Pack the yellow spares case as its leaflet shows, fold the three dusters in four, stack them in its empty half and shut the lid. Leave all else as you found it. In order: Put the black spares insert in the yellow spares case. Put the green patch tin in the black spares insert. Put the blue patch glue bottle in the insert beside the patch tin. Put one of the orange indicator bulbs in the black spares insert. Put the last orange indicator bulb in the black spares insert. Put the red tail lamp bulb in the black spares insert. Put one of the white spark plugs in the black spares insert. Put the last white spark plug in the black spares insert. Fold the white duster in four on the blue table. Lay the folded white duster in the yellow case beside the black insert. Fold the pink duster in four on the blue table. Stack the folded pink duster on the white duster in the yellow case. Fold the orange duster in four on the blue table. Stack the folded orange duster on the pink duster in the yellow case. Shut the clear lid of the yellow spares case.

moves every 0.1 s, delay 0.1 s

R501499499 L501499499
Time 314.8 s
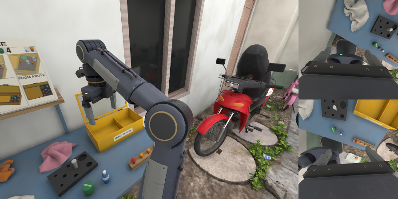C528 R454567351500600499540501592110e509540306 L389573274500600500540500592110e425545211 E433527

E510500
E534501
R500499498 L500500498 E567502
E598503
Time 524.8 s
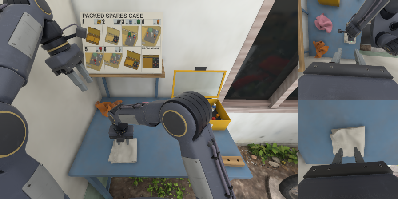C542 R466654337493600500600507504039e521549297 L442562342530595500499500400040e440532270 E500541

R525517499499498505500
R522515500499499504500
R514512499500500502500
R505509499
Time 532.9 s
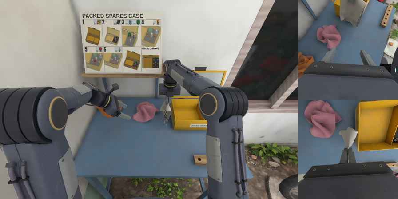C542 R525624384500600500600500500003e546554309 L469621364560577522534500406079e447536284 E500541

hold
hold
hold
R499499498
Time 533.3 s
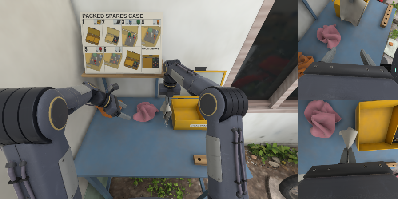C542 R525624384500600500600500500003e546554309 L469621364560577522534500406079e447536284 E500541

hold
R500499499
hold
hold
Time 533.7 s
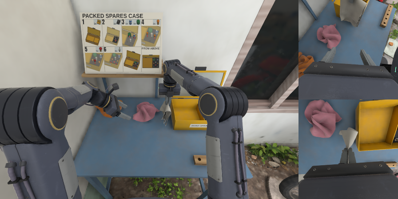C542 R525624384500600500600500500003e546554309 L469621364560577522534500406079e447536284 E500541

hold
hold
hold
hold
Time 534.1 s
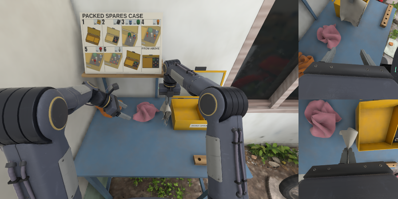C542 R525624384500600500600500500003e546554309 L469621364560577522534500406079e447536284 E500541

hold
hold
R502496499
R505493500500501501500
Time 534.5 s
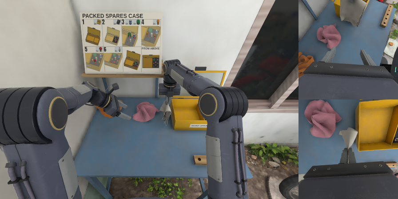C542 R525624384500600500600500500003e546554309 L469621364560577522534500406079e447536284 E500541

R508490500
R510488501500501502500
R510487501
R510487500500500502500
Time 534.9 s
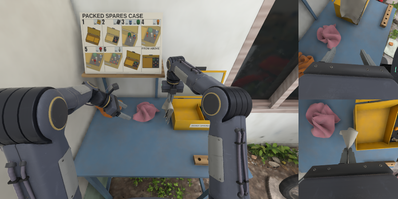C542 R529619385498600500600502498003e548553309 L469621364560577522534500406079e447536284 E500541

R511487501501500502500
R512488502501501502500
R513492503500500502500
R516497506500500502500
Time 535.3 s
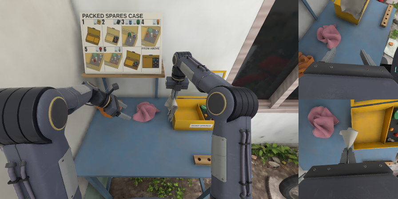C542 R534614386495600500600505498003e551553308 L469621364560577522534500406079e447536284 E500541

R519500508
R519499508500500502500
R518499507
R518499507500500501500
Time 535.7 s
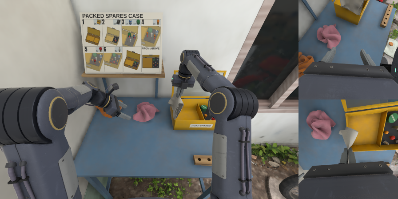C542 R542614390492600500600508498003e555557311 L469621364560577522534500406079e446536284 E500541

R518499507500500501500
R518502507500500502500
R511509505500501503500
R505517502501500504500
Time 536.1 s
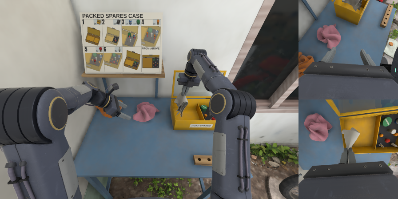C542 R549616393489599500599511498003e558561314 L469621364560577522534500406079e446536284 E500541

R502521500501500504500
R501521499500500504500
R501521500500500504500
R501521500500500504500
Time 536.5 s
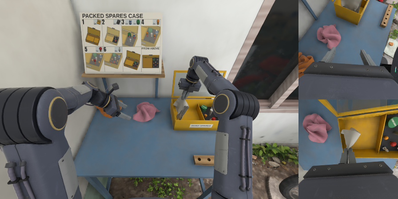C542 R550626394483599500599517498003e561562315 L469621364560577522534500406079e446536284 E500541

R501520500500500504500
R501520500500500504500
R502515499
R503512498501500501500
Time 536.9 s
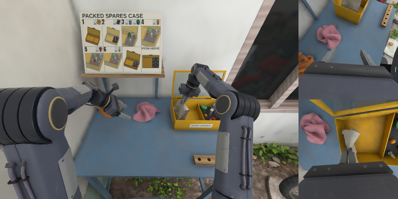C542 R550635394478598500598522498003e564565316 L469621364560577522534500406079e446536284 E500541

R503510499501500501500
R503510499
R503510499500500501500
R503510499500500502500
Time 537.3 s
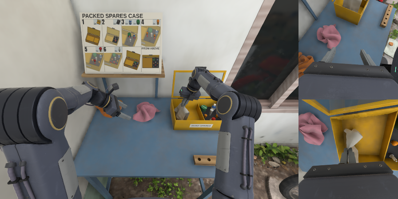C542 R552640394477597501597523498003e565566316 L469621364560577522534500406079e446536284 E500541

R503511499
R504511499
R505509499
R507508499
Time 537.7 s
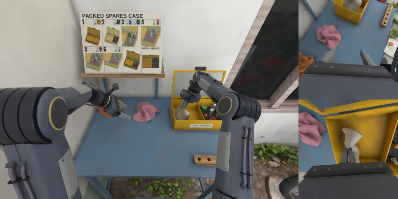C542 R554645394476597501597524498003e567568317 L469621364560577522534500406079e446536284 E500541

R507507499
R507507499
R507508499
R507508498
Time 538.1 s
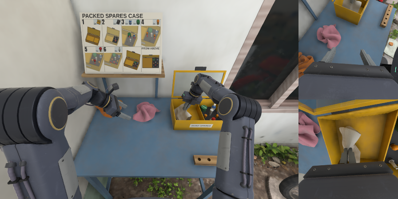C542 R557648394476597501597524498003e569569318 L469621364560577522534500406079e446536284 E500541

R507507499
R506507499
R505506499
R504503499
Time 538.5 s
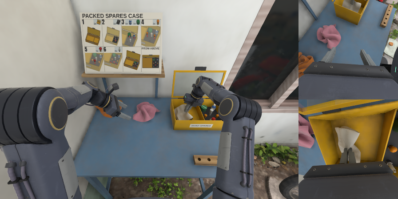C542 R560652394476597501597524498003e570571318 L469621364560577522534500406079e446536284 E500541

hold
hold
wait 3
R503502499
R507505499500500501500
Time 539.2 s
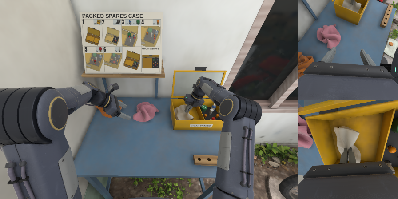C542 R560652394476597501597524498003e570571318 L469621364560577522534500406079e446536284 E500541

R509506499
R508506499
R508506498
R508506498
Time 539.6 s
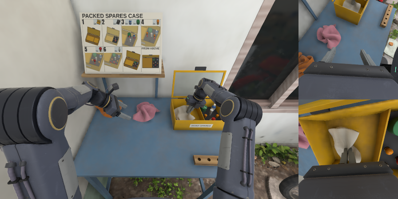C542 R564655394475597501597525498003e573573319 L469621364560577522534500406079e446536284 E500541

R508506499
R508506499
R508506499
R507505499
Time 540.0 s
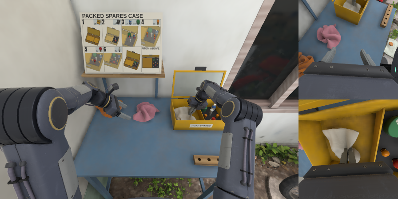C542 R568658394475597500597525498003e574575319 L469621364560577522534500406079e446536284 E500541

R507505499
R507505499
R507505499
R506505499
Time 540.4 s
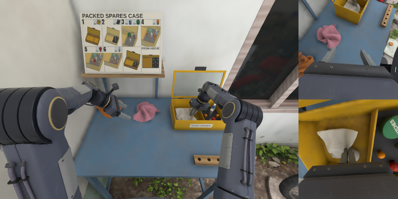C542 R571661394475597501597525498003e576577320 L469621364560577522534500406079e446536284 E500541

R506506499
R506505499
R504503499
hold
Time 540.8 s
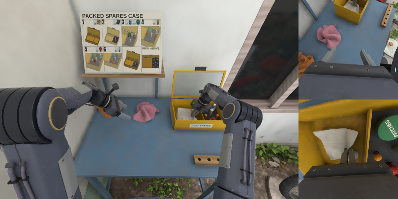C542 R574663394475597501597525498003e577579320 L469621364560577522534500406079e446536284 E500541

hold
hold
R500500500500500497511
R501501500500500494514
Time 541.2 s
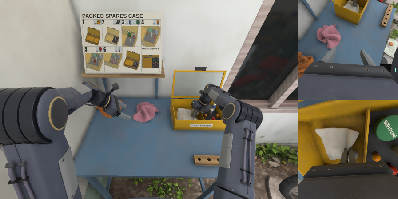C542 R574664394477597501597523498003e576579321 L469621364560577522534500406079e446536284 E500541

R500501499500500494500
R499500499500500494517
R500500499500500494500
R500500499500500495500
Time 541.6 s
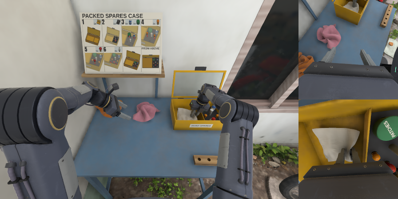C542 R574665394486599500599514498020e573577321 L469621364560577522534500406079e446536284 E500541

R503500499500500494500
R507500499500500492500
R508500499500500492500
R508499499500500493500
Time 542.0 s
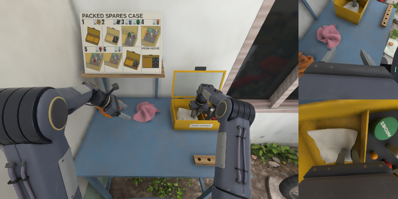C542 R577665394496600500600504498020e570576321 L469621364560577522534500406079e446536284 E500541

R504493499500500496500
R501486499
R500483499
R499484499
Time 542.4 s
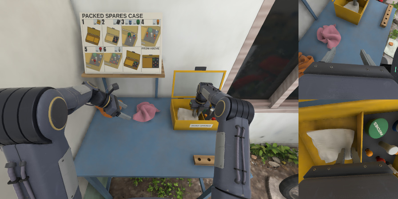C542 R578660394500600500600500498020e568574321 L469621364560577522534500406079e446536284 E500541

R499485499
R498484499500500500505
R495483498
R491484497500500500510
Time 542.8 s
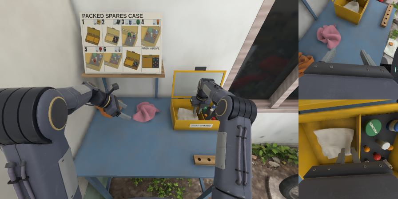C542 R577654394500600500600500498025e568571319 L469621364560577522534500406079e446536284 E500541

R490484497
R490484497500500500505
R489483496
R489484496500500500505
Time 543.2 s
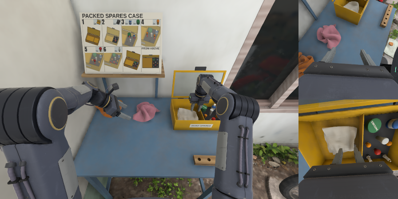C542 R572647393500600500600500498035e566567317 L469621364560577522534500406079e446536284 E500541

R490484497
R490485497
R494491498
R498496499
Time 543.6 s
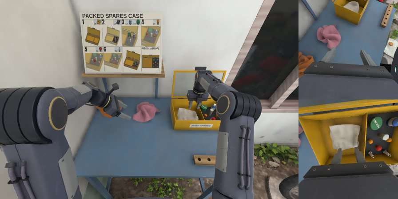C542 R569641392500600500600500498040e564564315 L469621364560577522534500406079e446536284 E500541

hold
hold
R506507501500500500497
R513514503500500500494
R516517505
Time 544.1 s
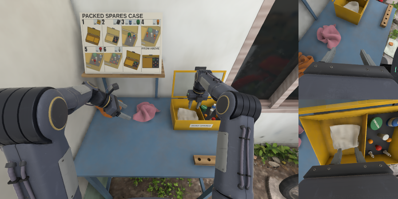C542 R571643393500600500600500498040e565566317 L469621364560577522534500406079e447536284 E500541

R515516505500500500492
R515516504
R514516503
R509514502
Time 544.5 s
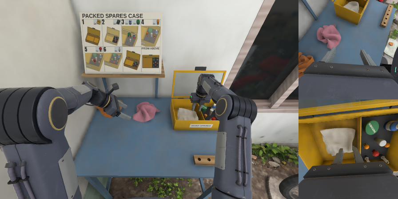C542 R577651395500600500600500498032e568572320 L469621364560577522534500406079e446536284 E500541

R503512500
R500510499
R499510499
R500510499
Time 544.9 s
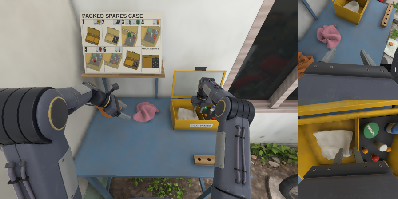C542 R579656396500600500600500498032e568575321 L469621364560577522534500406079e446536284 E500541

R500511499
R500511499
R499510498
R499507499
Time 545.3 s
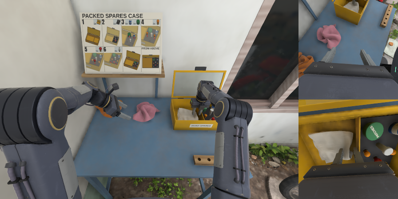C542 R579662395500600500600500498032e569577322 L469621364560577522534500406079e446536284 E500541

R500505499
R500505499
R500505499
R500505499
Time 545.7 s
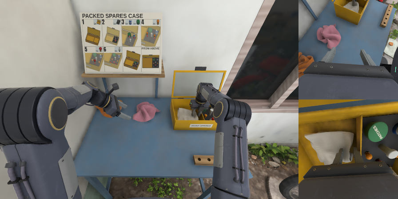C542 R579665395500600500600500498032e569578323 L469621364560577522534500406079e446536284 E500541

R500504499
R500505499
R500505499
hold
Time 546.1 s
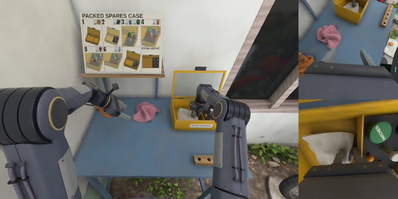C542 R579667396500600500600500498032e569579323 L469621364560577522534500406079e446536284 E500541

hold
hold
R499500499500499500495
R498500499500499500490
R497500499500500500500
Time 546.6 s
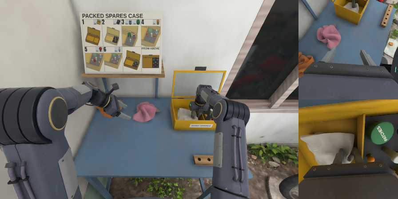C542 R579668396500600500600500499031e569579323 L469621364560577522534500406079e446536284 E500541

R496499499500500500490
R497499499500500500493
R497499499500500500490
R496500499500500500492
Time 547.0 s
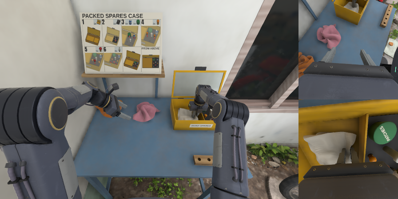C542 R577668396500600500600500499012e568579323 L469621364560577522534500406079e446536284 E500541

R496500499500500500494
hold
R498501498
hold
R499501498500500500500
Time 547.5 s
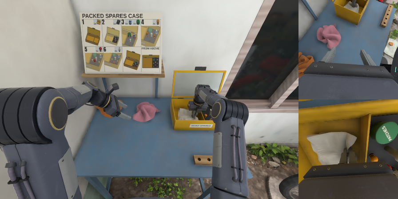C542 R576667396500600500600500499005e568579323 L469621364560577522534500406079e446536284 E500541

R499501499500500500490
hold
hold
hold
R499499498500500501500
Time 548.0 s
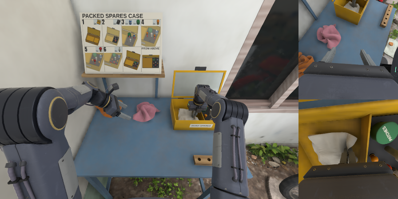C542 R576667396500600500600500499004e567579323 L469621364560577522534500406079e446536284 E500541

R498497498500500502500
R498494498500500503500
R497490498500500503500
R496489498500500503500
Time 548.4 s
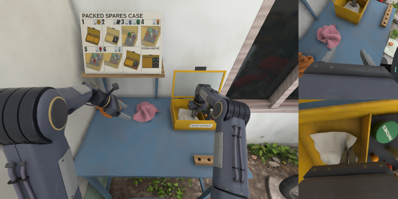C542 R575665395496600500600504499004e569578322 L469621364560577522534500406079e446536284 E500541

R496489498500500504500
R497490499500500504500
R497490499500501504500
R495490498501501504500
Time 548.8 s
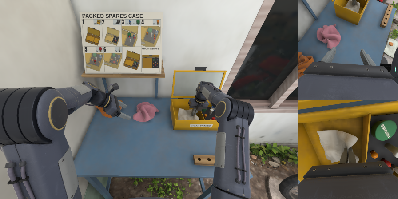C542 R574661395491600500600509498004e570576321 L469621364560577522534500406079e446536284 E500541

R492490498501500505500
R491489498500500505500
R492490498499500505500
R491490498500500505500
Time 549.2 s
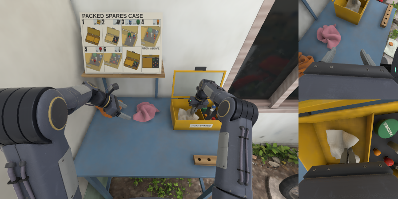C542 R570657395484599500599516498004e571575320 L469621364560577522534500406079e446536284 E500541

R491490498500500505500
R491490498500500505500
R491489499500500505500
R491489498501500505500
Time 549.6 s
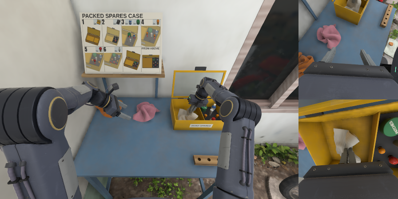C542 R566653394476597500597524498004e572573319 L469621364560577522534500406079e446536284 E500541

R492490498501500505500
R494493498500500504500
R496495499500500503500
R498497499
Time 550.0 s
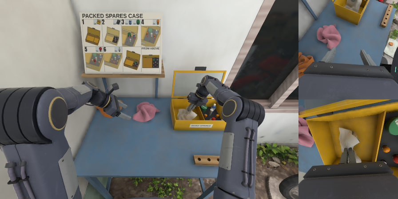C542 R564649394471596501596529498003e573572318 L469621364560577522534500406079e446536284 E500541

hold
hold
R498498499500500498500
R496497499500500496500
R495496499500500495500
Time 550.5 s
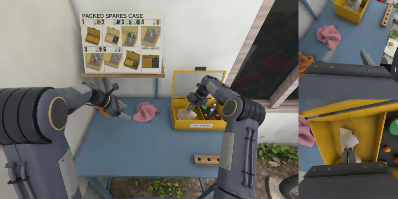C542 R563649394472596501596528498003e572571318 L469621364560577522534500406079e446536284 E500541

R494495499500500494500
R494495499500499493500
R493495499500499492500
R493495499500500492500
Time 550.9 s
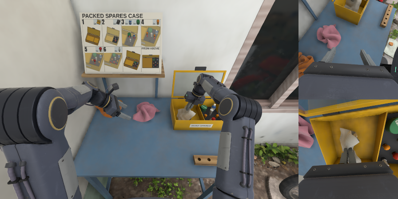C542 R561647394482598500598518499003e567569318 L469621364560577522534500406079e446536284 E500541

R493495499500500493500
R493495499500500493500
R493495499500500493500
R493496499500500492500
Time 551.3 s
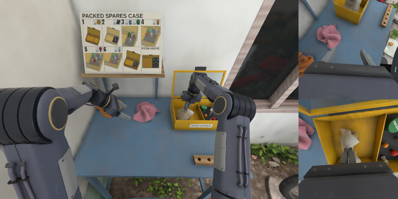C542 R558645394493600500600507499003e561566318 L469621364560577522534500406079e446536284 E500541

R493497499500500492500
R492497499500500492500
R492497499500500492500
R492497499500500493500
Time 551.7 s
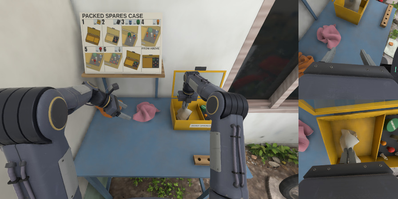C542 R555644394505600500600495499003e555565318 L469621364560577522534500406079e446536284 E500541

R492497499500500493500
R492497499500500492500
R493497499500500492500
R494497499500500494500
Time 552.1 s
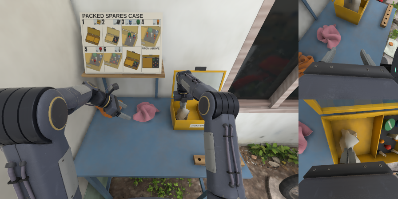C542 R551644394516599500599484499003e548566319 L469621364560577522534500406079e447536284 E500541

R496498499500500497500
hold
hold
hold
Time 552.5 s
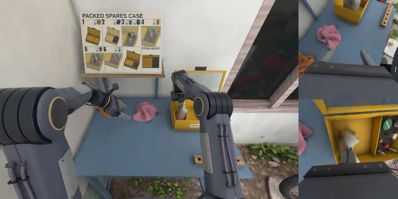C542 R550643394520598500598480499003e547566319 L469621364560577522534500406079e447536284 E500541

hold
hold
R500499499500500499500
hold
